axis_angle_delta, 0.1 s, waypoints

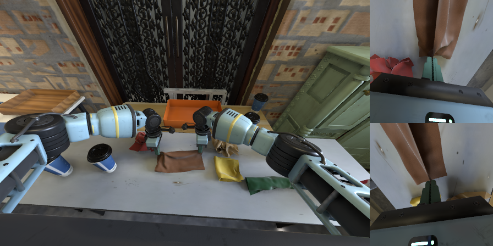R 523 -56 72, -17 -1 -98, 98 -1 -17, 2. L 500 166 69, -17 -2 -99, -99 1 17, 2. Base. Head 3 45. Camera 161 5 630, 71 4 -71, 5 -100 0

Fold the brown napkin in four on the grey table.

right position: 0.9 0.1 -1.9; rotation: -0.85 0.52 0.02 0.6; gripper: 0.3
left position: 1.1 0.1 -1.7; rotation: 0.36 -0.93 0.10 0.3; gripper: 0.4
base: 0.0 0.0 0.0
head: 0.3 0.0
